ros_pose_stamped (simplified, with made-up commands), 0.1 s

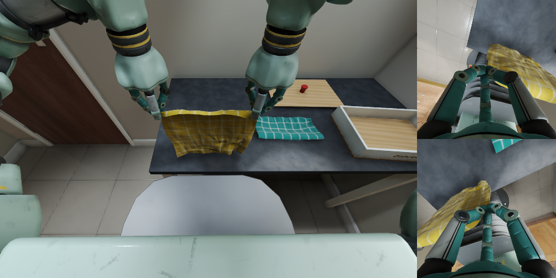R 377 -127 1017, 4 -3 -100, -83 -55 -2, 1, tips 0 -4 147, 7 3 148, -10 8 148. L 375 124 1018, 4 3 -100, 78 -63 1, 0, tips 0 4 147, 6 -4 148, -7 -8 148. Base. Camera 98 -1 1281, 58 -1 -81, -1 -100 0
right_pose: {position: {x: 0.3765, y: -0.1267, z: 1.0173}, orientation: {x: 0.881, y: -0.473, z: 0.024, w: 0.002}}
right_gripper: {position: 0.0006}
right_thumb: {thumb_x: 0.0000, thumb_y: -0.0042, thumb_z: 0.1470}
right_index: {index_x: 0.0071, index_y: 0.0034, index_z: 0.1482}
right_middle: {middle_x: -0.0098, middle_y: 0.0083, middle_z: 0.1481}
left_pose: {position: {x: 0.3749, y: 0.1241, z: 1.0181}, orientation: {x: -0.903, y: -0.429, z: -0.024, w: 0.003}}
left_gripper: {position: 0.0000}
left_thumb: {thumb_x: 0.0000, thumb_y: 0.0044, thumb_z: 0.1475}
left_index: {index_x: 0.0062, index_y: -0.0039, index_z: 0.1477}
left_middle: {middle_x: -0.0070, middle_y: -0.0080, middle_z: 0.1479}
base: {forward: 0.0000, left: 0.0000, turn_left: 0.000}

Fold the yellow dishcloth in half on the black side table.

right_pose: {position: {x: 0.3565, y: -0.1265, z: 1.0572}, orientation: {x: 0.879, y: -0.476, z: 0.023, w: 0.003}}
right_gripper: {position: 0.0088}
right_thumb: {thumb_x: 0.0000, thumb_y: 0.0102, thumb_z: 0.1385}
right_index: {index_x: -0.0129, index_y: -0.0074, index_z: 0.1345}
right_middle: {middle_x: 0.0107, middle_y: -0.0058, middle_z: 0.1344}
left_pose: {position: {x: 0.3569, y: 0.1243, z: 1.0581}, orientation: {x: -0.905, y: -0.424, z: -0.024, w: 0.004}}
left_gripper: {position: 0.0110}
left_thumb: {thumb_x: 0.0000, thumb_y: -0.0118, thumb_z: 0.1379}
left_index: {index_x: -0.0132, index_y: 0.0071, index_z: 0.1340}
left_middle: {middle_x: 0.0118, middle_y: 0.0067, middle_z: 0.1345}
base: {forward: 0.0000, left: 0.0001, turn_left: 0.000}
